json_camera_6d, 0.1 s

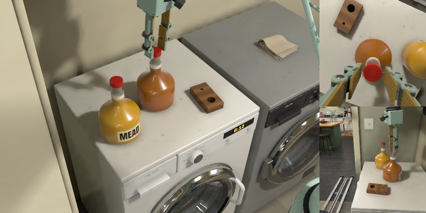R -13 -201 1330, -6 68 73, -67 52 -54, 53. Camera 1020, 0 -72 -69
{"arm": {"position": [-0.013, -0.201, 1.330], "rotation": [0.743, 0.521, -0.420, -0.666, 0.516, -0.538], "gripper": 0.053}}

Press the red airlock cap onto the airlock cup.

{"arm": {"position": [-0.013, -0.201, 1.330], "rotation": [0.743, 0.520, -0.420, -0.666, 0.517, -0.538], "gripper": 0.058}}
